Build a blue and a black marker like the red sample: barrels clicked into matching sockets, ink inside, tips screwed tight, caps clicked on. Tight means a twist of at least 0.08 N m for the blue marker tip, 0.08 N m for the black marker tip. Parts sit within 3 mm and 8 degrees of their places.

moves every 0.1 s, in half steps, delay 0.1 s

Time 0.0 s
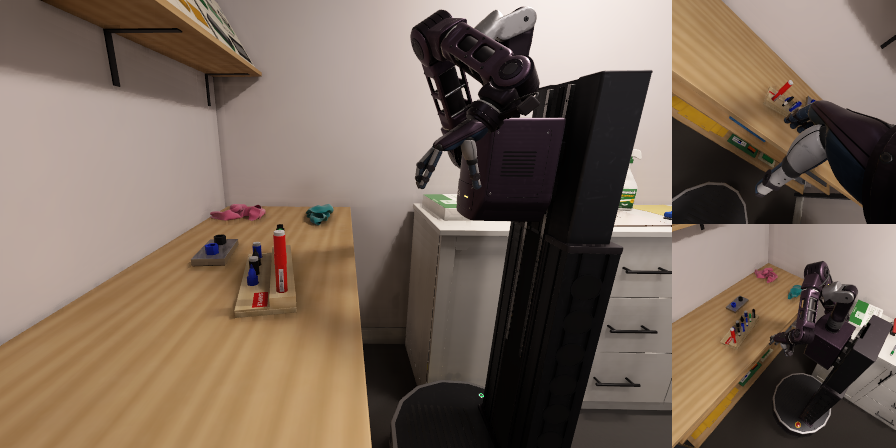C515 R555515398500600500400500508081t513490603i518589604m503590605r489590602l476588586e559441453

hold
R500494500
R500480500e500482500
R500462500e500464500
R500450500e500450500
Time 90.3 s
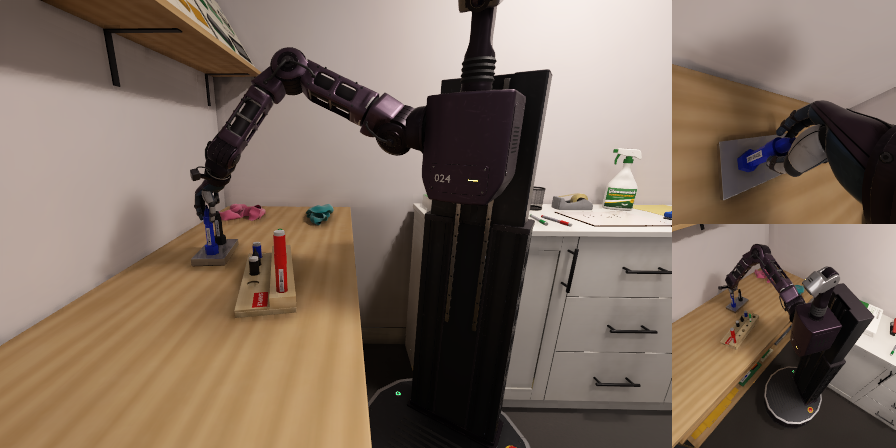C515 R414548464501600500418500558029t513519604i520561605m505559605r491535547l482535543e475455468

R502498500500386500500m500501500r500500501l500500501
R501498498500388500500t499500500r500500503l500499503
R502498500500388500500r500499503l501498503
R502500500498388500500t500499500m501501500r500499506l500499503
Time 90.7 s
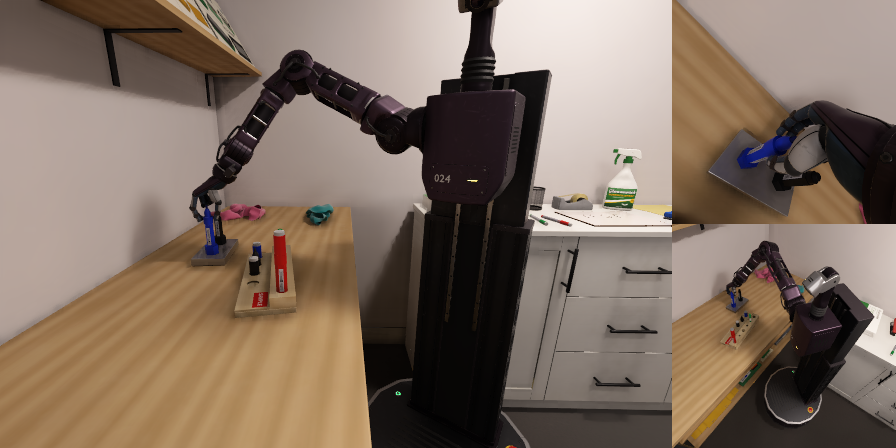C515 R414548464501600500401501486029t513519604i520561605m505560605r491535549l481534544e480454479

R502500500498388500500
R501498498498388500500l500500501
R501498498500388500500t500501500r500500502l501499504
R501500498500390500500t500506499i500497500m500498500l501499503
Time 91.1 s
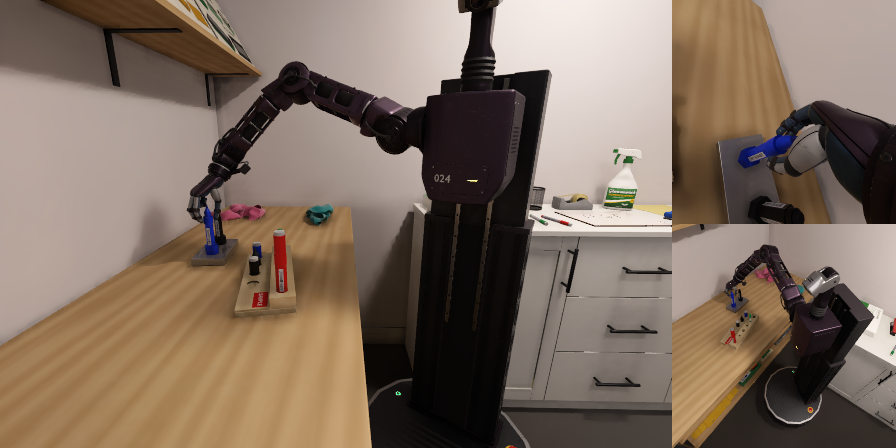C515 R414548464500600500438500421030t513518604i520561605m505561605r491534554l481533547e478460483

R501500498500396500500t500505500i500495500m500496500
R504500501500422500500t500504500i500495500m500496500l500500501
R505498503500454498500t500498500i500495500m500496500
Rt500499500i500499500
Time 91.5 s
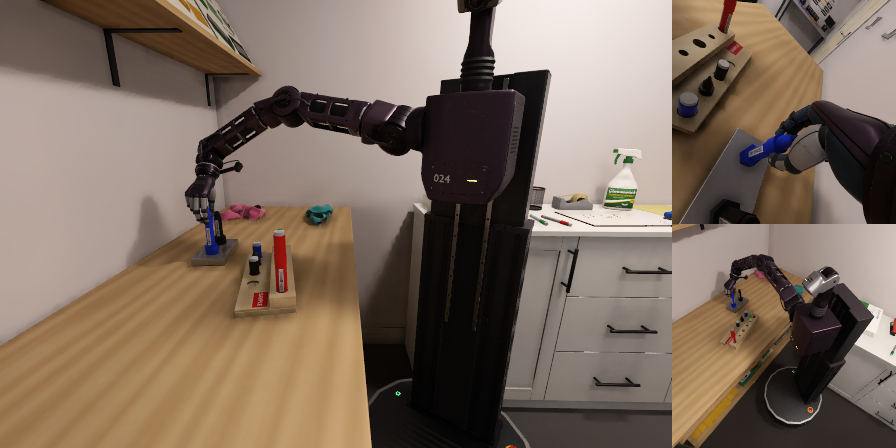C515 R414549464500600501495501400022t513523604i520558606m505557605r491534555l482533550e472475482

R506498499t500504499i499497499m500499500
R505500497500510500500t500509498i499495498m500498499r500500497l501500498
R505502495500528500500t501510498i499494499m500497499
R504500493500558502500i499494499
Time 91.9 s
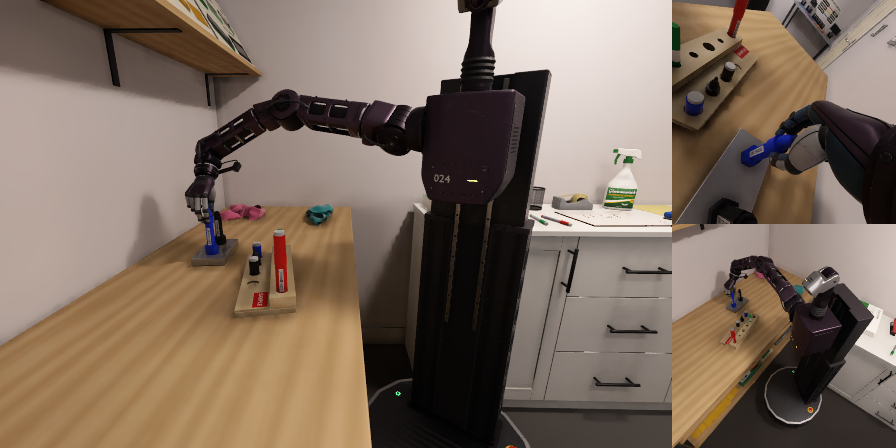C515 R414549464500600500496500400019t513524604i520557605m505555605r491534554l482533549e472477481

R505500495500588502500t501509498i499494499m500497499r500500498l501500498
R504500499500606500500t502510498m500496499r500500498
R504500501500612500500i499494498r500500498l501500498
R502500500500614500500t503511497i499493498r500500498l500500498
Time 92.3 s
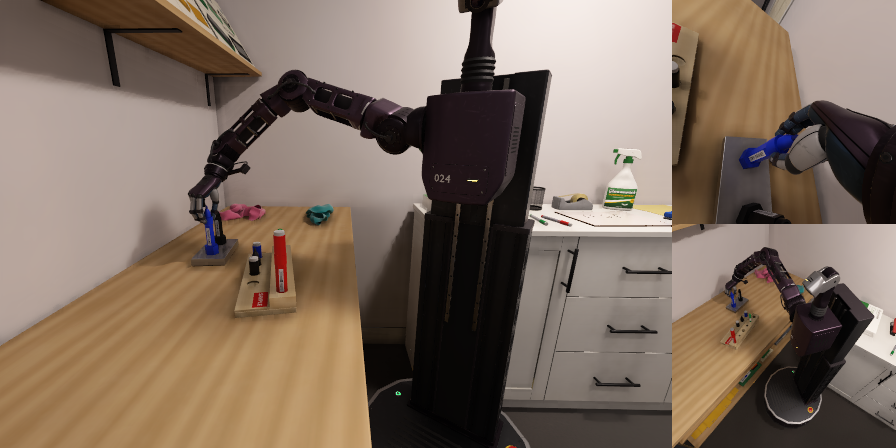C515 R415549463500600500442500419018t512524604i520556605m506555605r491534551l483533547e477465484

R502500500500612500500r500500498
R502500500500612500500
R500500500500610500500r500501498l500501498
R500500500502612500500
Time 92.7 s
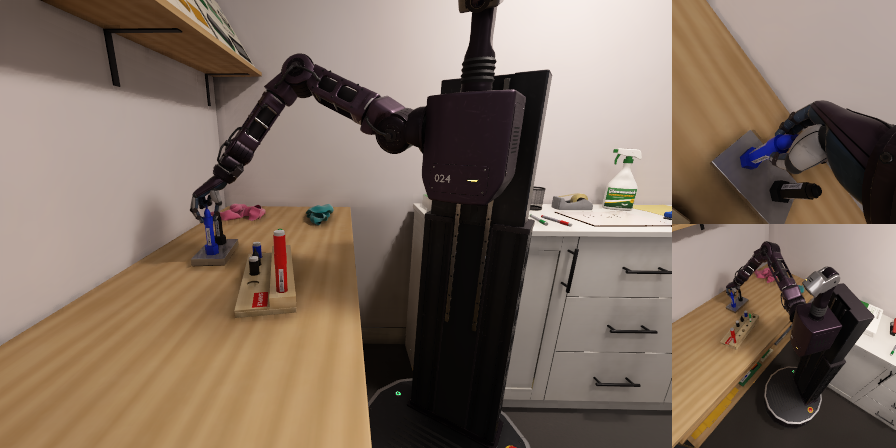C515 R415549463501600499402500481018t512525604i520556605m506555605r492534549l482533545e480456482

R500500500502610500500
R500498498502610500500e476504430
R500498498502610501500
R500500498502610501500t503511497r500501499l500501500
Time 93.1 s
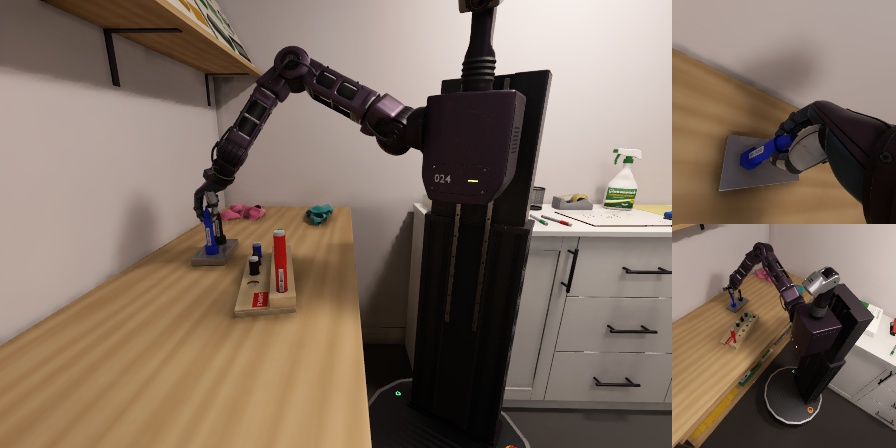C515 R415549463501600499415501553018t512524604i520556605m506554605r492535548l482534543e477454471

R500500500500610500500e469540448
R500498500500610500500
R500498500500608500500
R500500500500586500500
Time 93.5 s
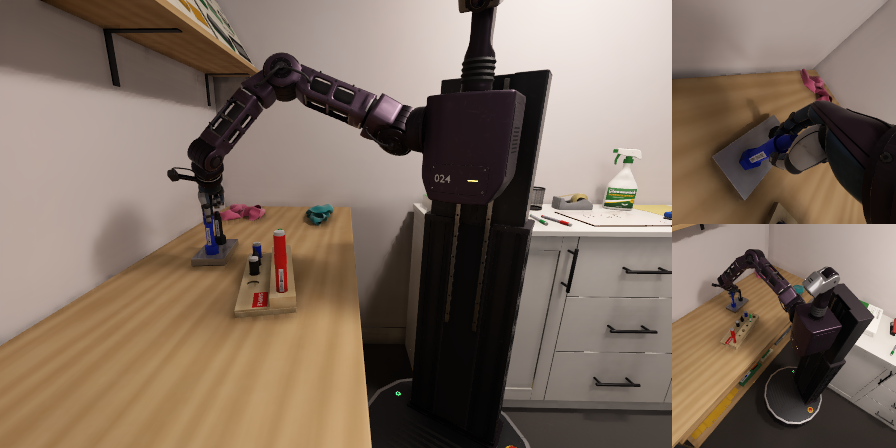C515 R415549463500600500473500596018t513524604i520556605m506554605r492535547l482534543e472460461

R500500500500558500500
R500498500500528500500
hold
R500498502500502502500
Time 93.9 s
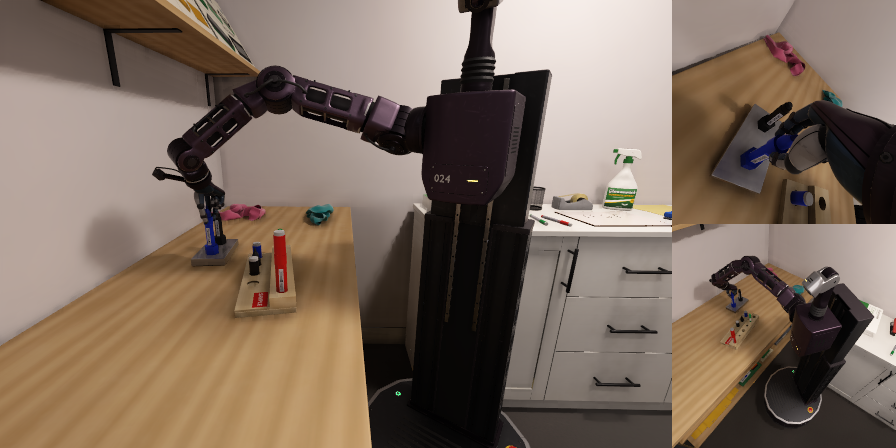C515 R415549463501600499508500600018t513524604i520556605m506554605r492535547l482535543e468468456

hold
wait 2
R500498502500498500500t502506498i499497499m500498499
R500498502500494500500t500501500i500499500m500499500
R500498502500484500500t500498500i500502500m500502500
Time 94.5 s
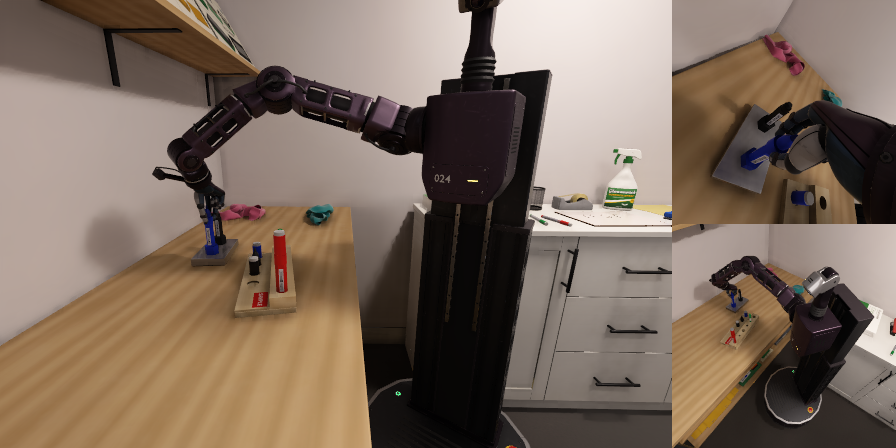C515 R415549463500600500508500600019t512524604i520556605m506554605r492535547l482535543e468468456

R501496504500470500500t500497500i500504500m500504500
R499494504500440500500t500497500i500504500m500505500e516462523
R501496504500408500500i500503500
R502496501500388500500
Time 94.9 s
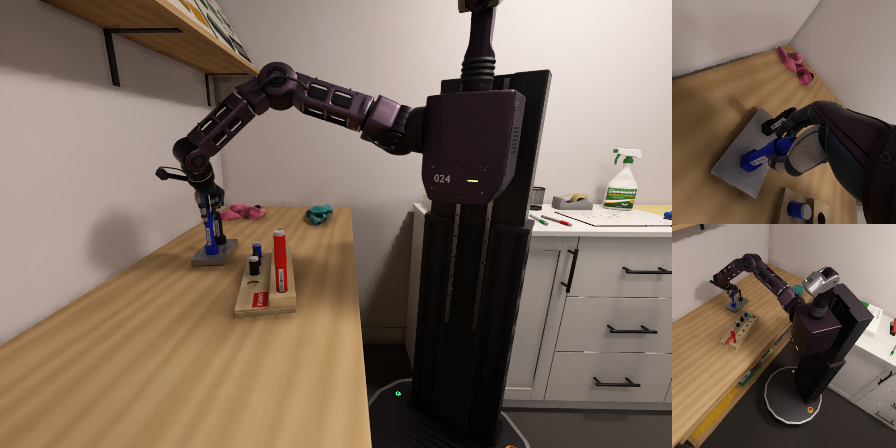C515 R414549464500600500488500599027t512519604i520559605m506558605r492535547l482535543e470464459

R506498499500384500500t500501500e530454551
R504498499500384500500
R504500499500386500500
R502500500498384500500r500500501l500500501e525490566
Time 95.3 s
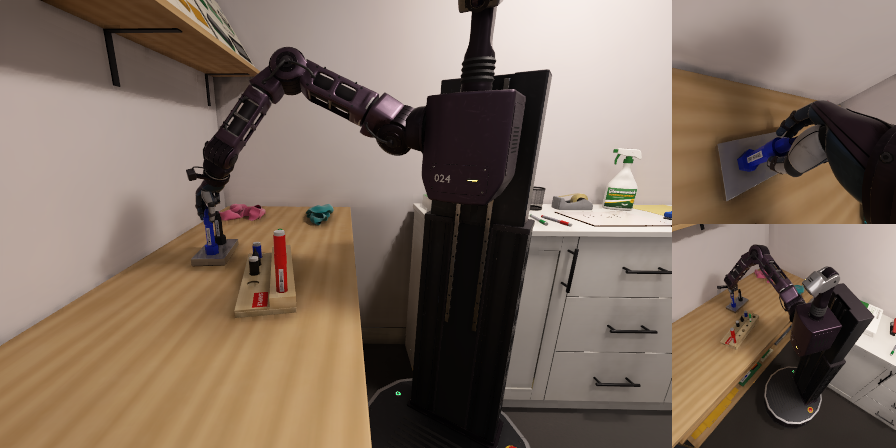C515 R414548464501600500423500564029t512519604i520560605m506560605r492535547l482535543e475455468

R502500500498384500500
R504498499500384500500r500499504l500499503
R502498500500386502500t500499500m500501500l500499503
R501498498500386502500l500500503
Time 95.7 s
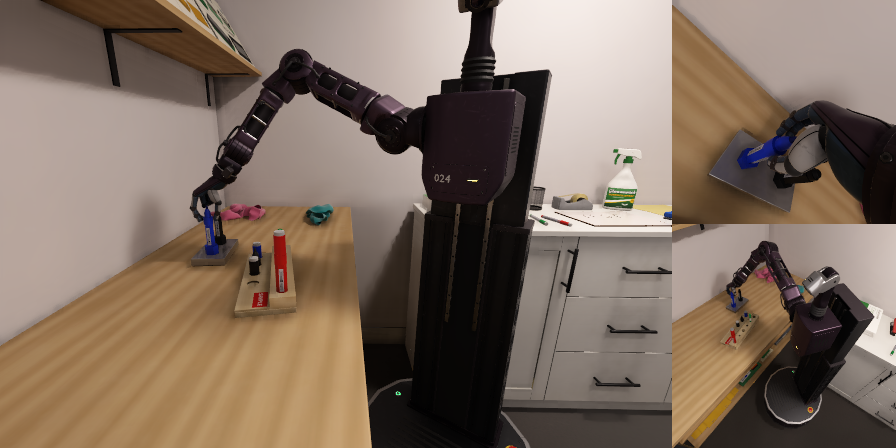C515 R414548464501600500400501491028t512519604i520560605m506560605r492535549l482534545e480454480

R501500498498384500500t500501500r500499505l501499504
R501500498500384498500t501506499i500497499m500497499r500499503l501499503
R502500500500390498500t500505500i500495500m500496500r500500503
R502498500500420500500t500504500l500500501
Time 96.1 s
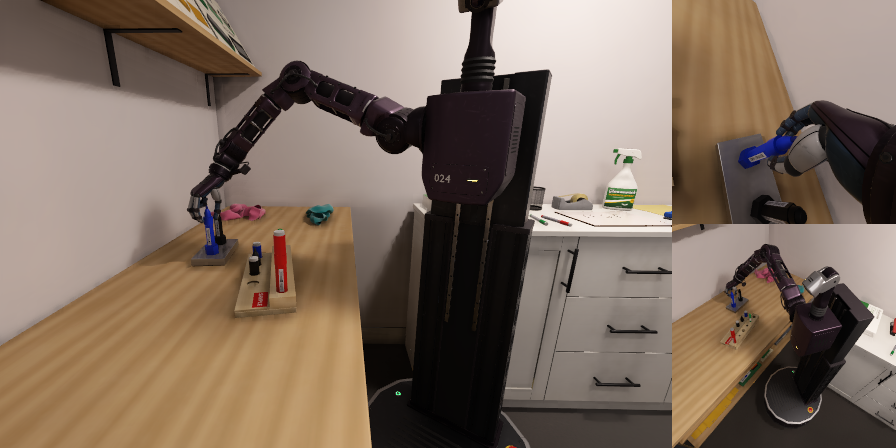C515 R414548464500600500435500424027t513520604i520560605m506560605r492534554l482533549e478461483

R502498501498456500500t500498501i500497501m500497501
R504498499500482500500t500499500i500499500m500501500
R504500499500496500500t500504499i499497499m500499499l500500499
R503502495500512500500t501510497i499495498m500497498r500500497l500500498
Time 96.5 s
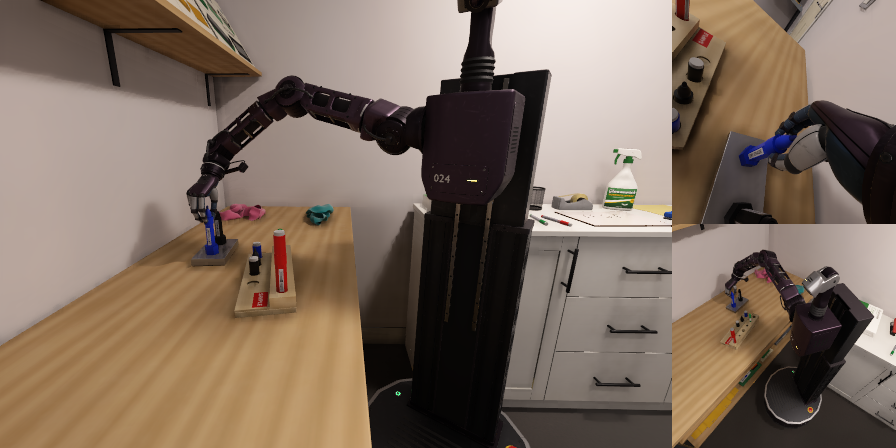C515 R414548464500600500468500405023t513522605i520557606m506556605r492534555l482533550e475469484

R503502495498532500500t501511497i499494498m499495498l501500498
R503500493500564500500t501508498i500495499m500497500l501500498
R503500495500592500500r500500498l501501498
R503500497500610500500t502506499m500499500r500500498
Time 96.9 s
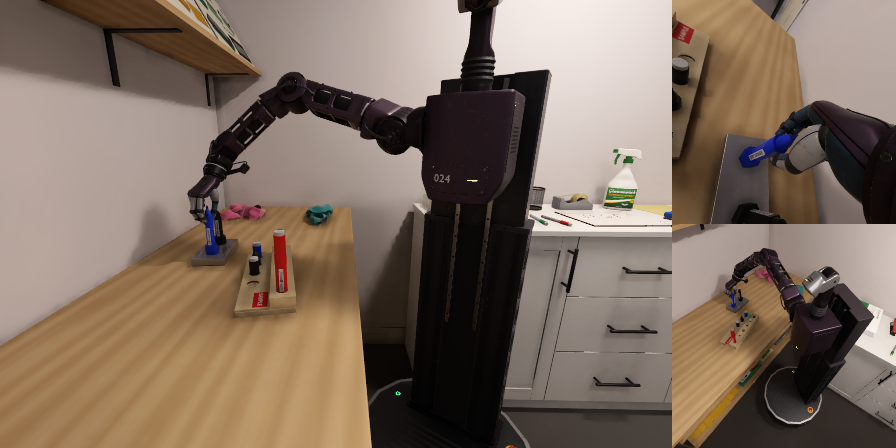C515 R414549463500600500450500413018t512525604i520556605m505555604r492534553l483533548e477465484

R502500500500614500500t502508498i499495499m500498499r500500498l500500498
R502500500500614500500t503509498r500500498l500500498
R502500500500614500500t503510497i499494498m500497499r500500498
R502500500500614500500t503511497i499493498r500500498l500500498e487486452
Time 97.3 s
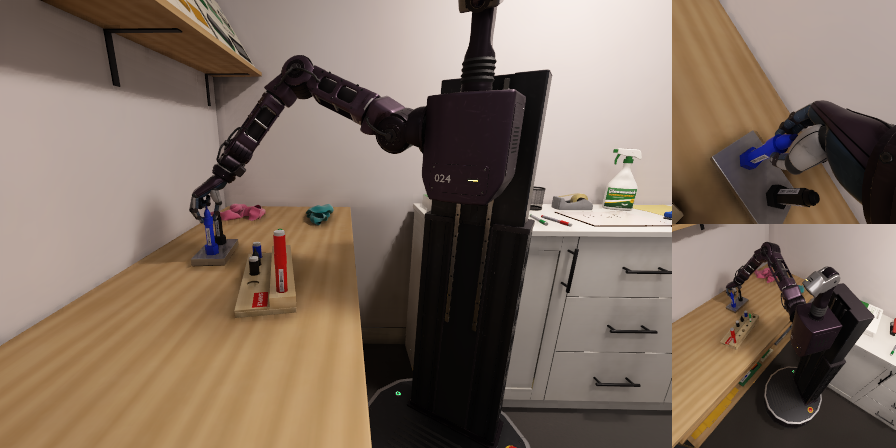C515 R415549463500600500405500470018t512524604i520556605m505554604r492534550l482533546e480456482

R500500500502612500500r500501498l500501498
R500500498502614500500
R499500496500614500500
R500500498500614500500e472530441
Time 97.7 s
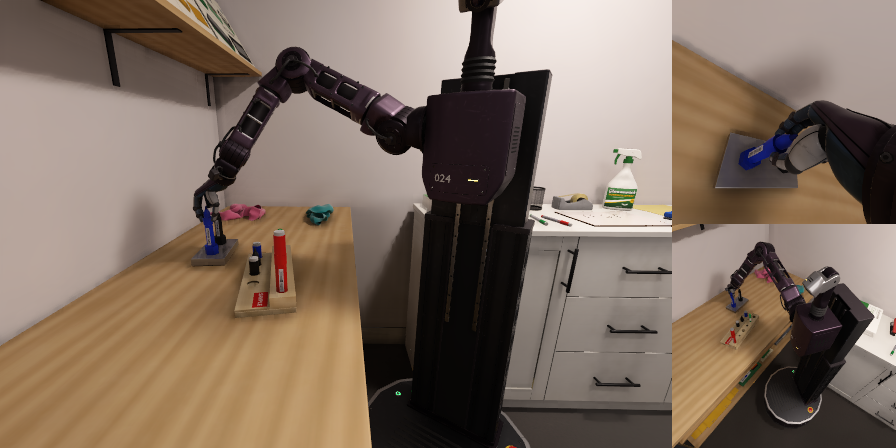C515 R415549464500600500410500544018t512524604i520556605m505554604r492535548l482534543e477454472

R500500498500614500500r499501499
R500498498500614500500
R500500498500608500500
R500500500500584500500
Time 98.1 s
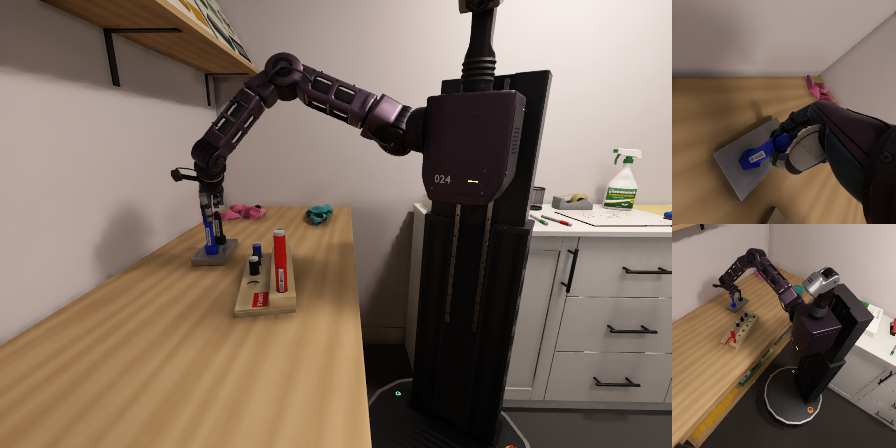C515 R415549463500600500465500594018t512524604i520555605m505554604r491535547l482535543e471461462

R500500500500556500500
R500498500500528500500
hold
hold
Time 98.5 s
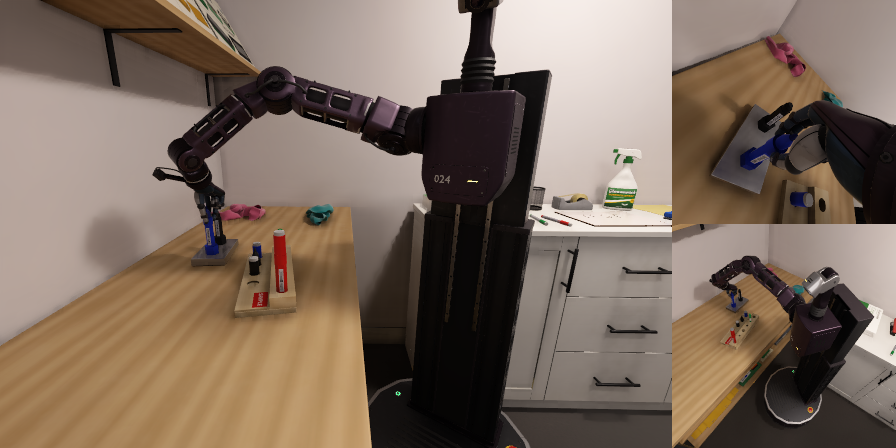C515 R415549463501600500508500600018t512524604i520555605m505554604r491536547l482535543e468468457

Rt504507499i499495499m500499500l500501500
hold
Rt502504500i499498500
R500500502500498502500t500501500i500499500m500499500l500499500
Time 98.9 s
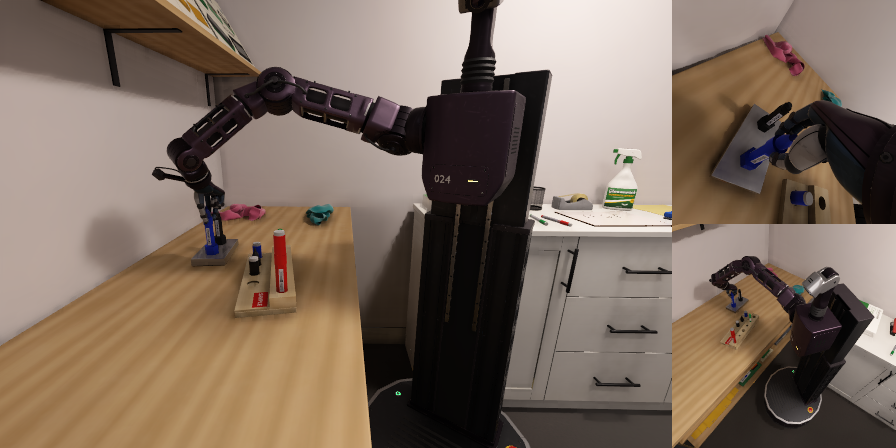C515 R415549463501600500508500600019t512524604i520556605m505554605r491536547l482535543e468469457

R500498502500490502500t500498500i500502500m500502500
R498496500500480500500t500497500i500504500m500504500
R498496500500454500500e509472514
R500498500500422500500
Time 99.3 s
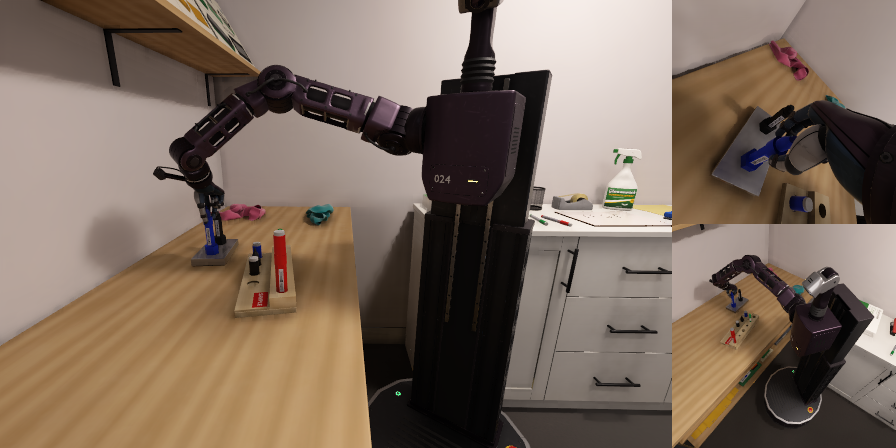C515 R414549463500600500499500600024t511521605i520558605m505557605r491536547l481534543e469467457

R502496500500396500500
R504498501500386500500t500500499e531450552
R504498501498382500500t500502499i500498499m500498499
R504498499498382500500m500498500e530470557
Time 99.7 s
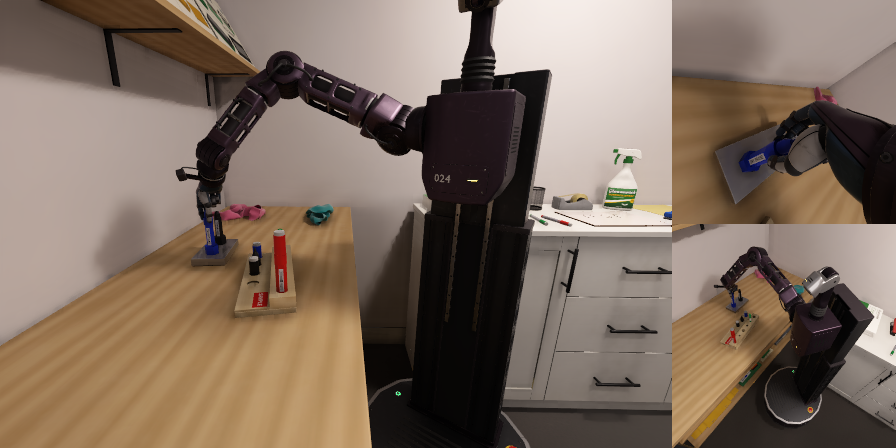C515 R414548464500600500436500577027t512519604i520560605m505558605r491536547l481534543e473458465

R504500499500400500500t501500500i500495500m500497501r500498509l501498507
R504500499500436500500m500497501
R502500500500470500500m500497501
R501498498500490500500t500502500i499500500m500499500r500500502
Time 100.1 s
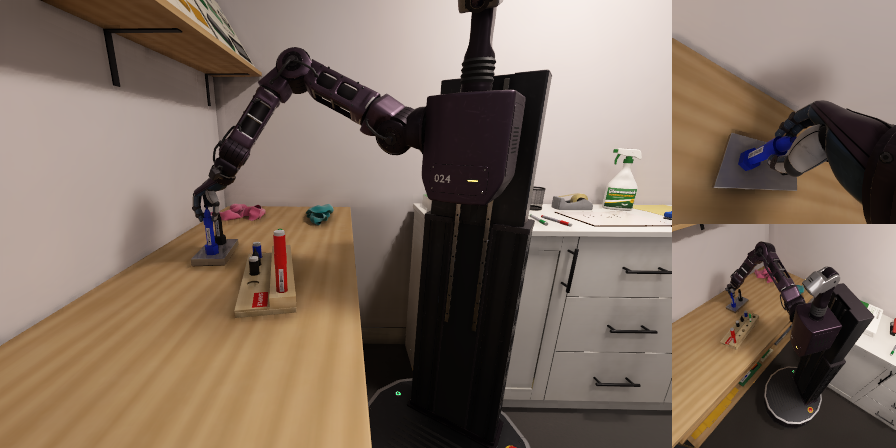C515 R414549463501600500404501529023t513520604i520556605m505555605r491534555l482532549e478454474

R501500498500504500500t500509499i499497499m500497499r500500499l500501499
R505500497500520500500t501516496i499494498m500494497r500500497l501500498
R505502497500546502500t502519494i499491497m499491496
R503500497500576502500r500500498l501500498e480512457
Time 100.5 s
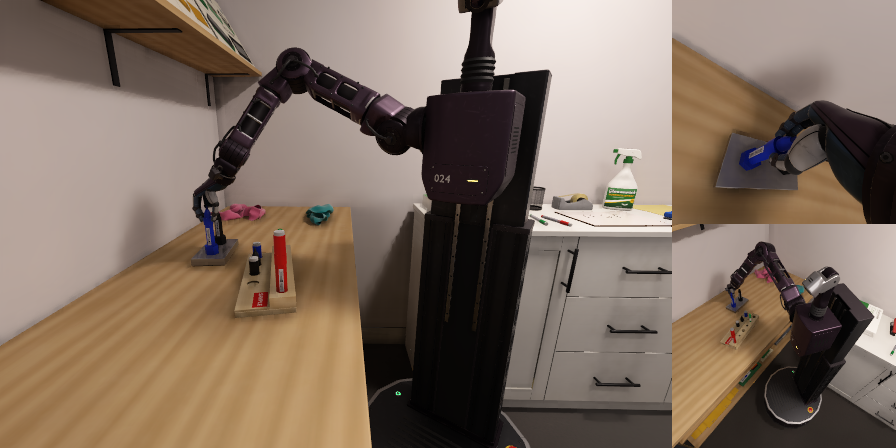C515 R415549463501600500406501535018t513524604i520555605m505554605r491534554l482533548e478454474

R501500498500586500500t502518494i499490497m499490496r500500498l501500498
R501500498500572500500m500490496r500500498
R501500498500554500500t504518494r500500498l500500498
R502500500500546500500r500500498l500500498
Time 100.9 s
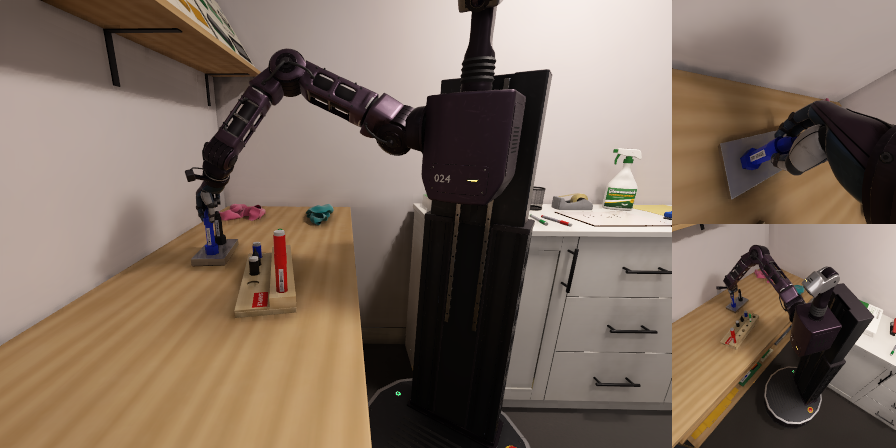C515 R415549463500600500435500576017t510524604i520553605m505554605r492533551l483533546e474457467

R502500500500544500500
R502500500500544500500t507519494m500489496r500501498l500501498e486520475
R500500500500544500500
R500500500500544500500t509519494r500501498
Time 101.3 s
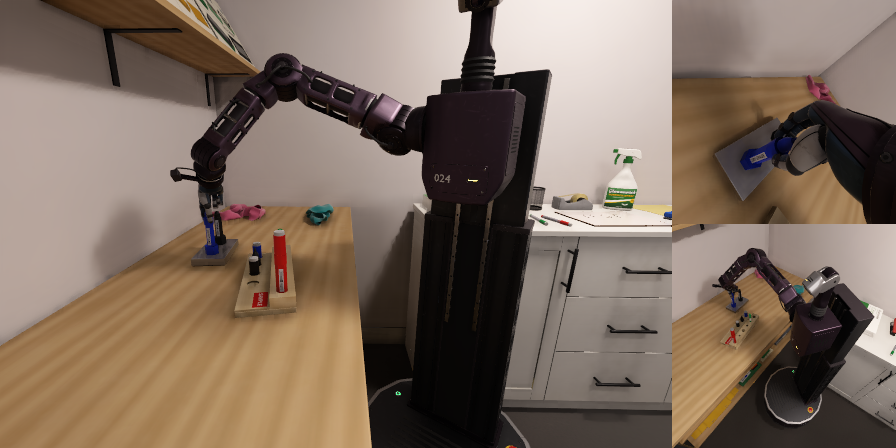C515 R415549463500600500460500591017t508524604i520553605m506554605r492534549l482533544e472460463

R500500500500546500500
R502500500500544500500t511519494i498493498r500501499l500501499
R502500500500546500500t512518494
R500500500500544500500r500501499
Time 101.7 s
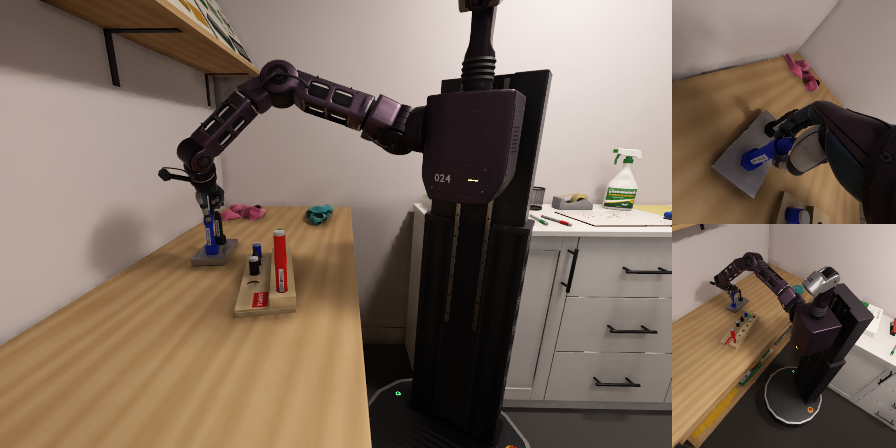C515 R415549463500600500488500599017t507524604i520553605m506554605r492535548l482534543e470464459

R500500500500536500500t513517495m499490496r500501499l500501500
Rt513516495i498494498
hold
R502500500500502500500i498495499
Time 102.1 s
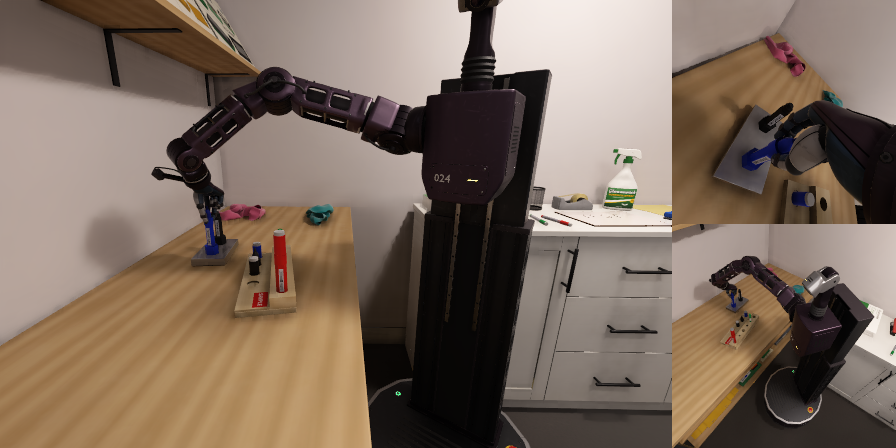C515 R414549463500600500508500600017t510523604i520552605m506554605r492536547l482535543e468468457

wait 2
Rt508512497i499496499m499492497
Rt503504499i500499499m500497499
Rt500499500i500501500m500501500
Rt500497500i500504500m500503500
Rt501495500i500505500m500505500
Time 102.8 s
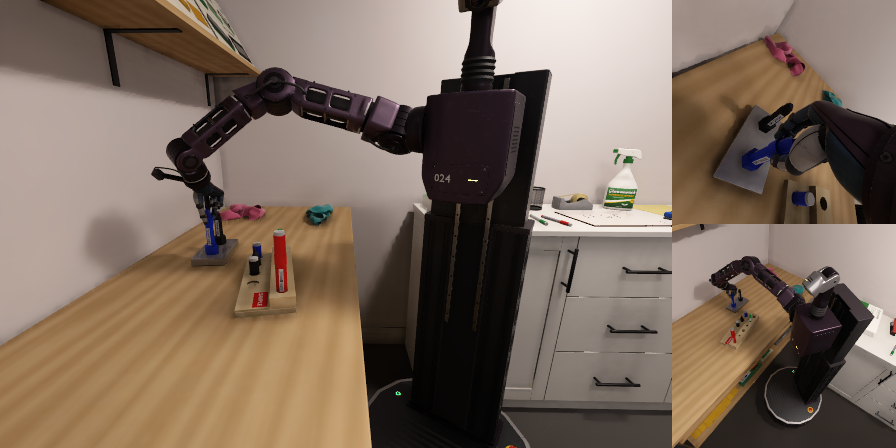C515 R414549463500600500508500600019t510522604i520553605m506555606r492536547l482535543e468469456

Rt502494500i500508500m500507499r500500503l500499503
Rt502496500m500505499r500499503
Rt502499500m499502500r500498506l501498505
Rr500499503l500499502
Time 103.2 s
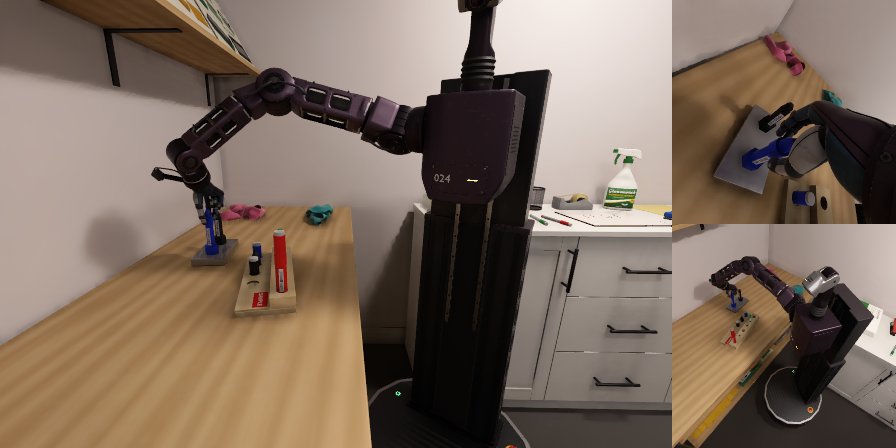C515 R414549463500600500508500600032t511517604i520560605m506562605r492535549l481534545e468469456

Rr500500503
Rr500500502l500500501
hold
Rr500500502
Rl500500501
R504486499r500500501l500500501e503492495
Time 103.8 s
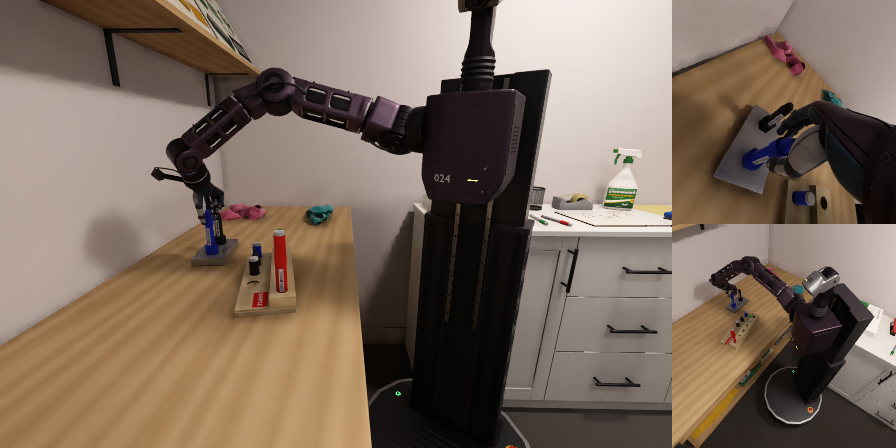C515 R414549463500600500508500600032t512517604i520562605m505562605r492534555l482533548e468469456

R504464499l500500501e508476490
R504446499500492500500e515458494
R508438498500480500500l501500501
R519442494500468500500t500499500
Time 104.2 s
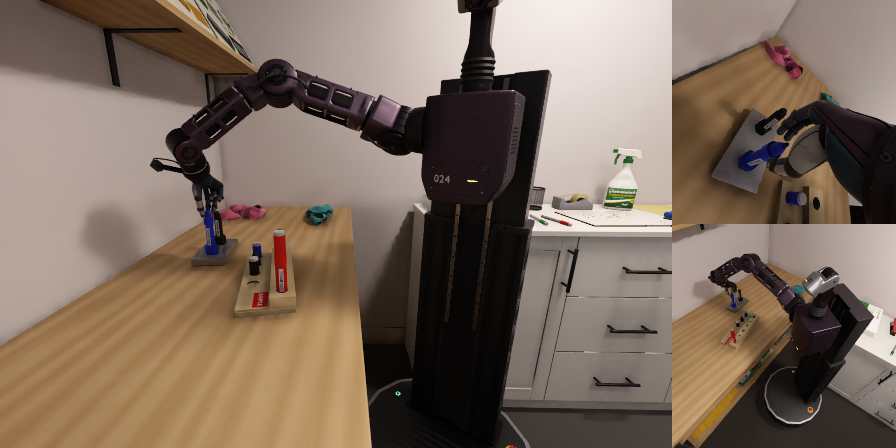C515 R414542463500600499505501600032t512517604i520562605m505562605r492534555l482533549e469464455

R532450487502462500500
R546466479502462500500i500501500m500501500
R556482475500462500500
R559500472500460500500e527462529
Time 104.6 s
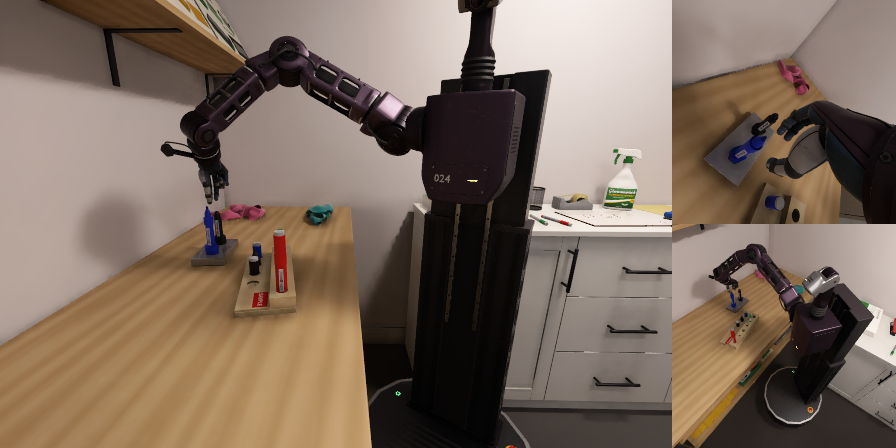C515 R421534460500600500481500598034t512516604i520562605m505562605r492534555l482533550e476452459

R559512472500460500500e518482543
R557520472500460500500e512494542
R556526475500460500500e510498533
R555530473500460500500e503506532
